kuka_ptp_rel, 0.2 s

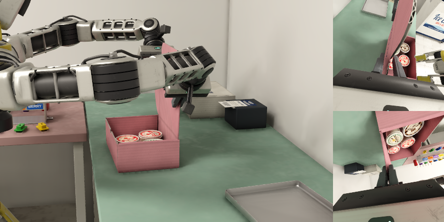R joints 103 48 -102 88 -39 59 -59, 502 -108 176, 3 76 -65, -100 7 4, 6. L joints 100 39 -96 73 144 -71 -66, 522 89 197, -9 -76 -64, -100 8 4, 24. Torso joints 340. Base. Camera 31 -1383 519, 31 91 -26, 95 -33 0

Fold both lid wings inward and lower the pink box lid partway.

R: PTP_REL {A1 0.18, A2 0.53, A3 0.02, A4 1.18, A5 -0.68, A6 -0.75, A7 -0.14}
R: GRIP(0.2)
L: PTP_REL {A1 -0.38, A2 2.80, A3 0.87, A4 0.19, A5 -0.78, A6 -1.82, A7 -1.99}
